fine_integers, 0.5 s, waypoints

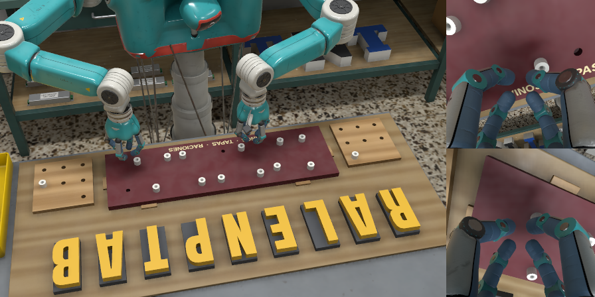R 436 -268 79, 0 -1 -100, 46 89 -1, 20, tips 0 -16 122, 17 0 122, 0 17 122, -16 0 122. L 473 59 81, 0 1 -100, 30 -96 0, 20, tips 0 17 122, 17 0 122, 0 -17 122, -17 0 122. Base. Camera 1440 -298 1115, -66 19 -73, 28 96 0
43649,-26808,7909,7446,30512,-123,1964,0,-1631,12174,1681,0,12179,0,1673,12183,-1633,0,12197,47309,5935,8102,-31008,-4697,-69,2030,0,1657,12234,1713,0,12224,0,-1712,12182,-1730,0,12183,0,0,0

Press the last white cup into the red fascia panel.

43890,-43138,8104,7454,30536,-127,2599,0,-1967,12301,1893,0,12253,0,1980,12260,-1963,0,12326,54389,24914,8254,-31002,-4699,-25,2578,0,1959,12279,1969,0,12278,0,-1965,12246,-1949,0,12315,2,0,-1
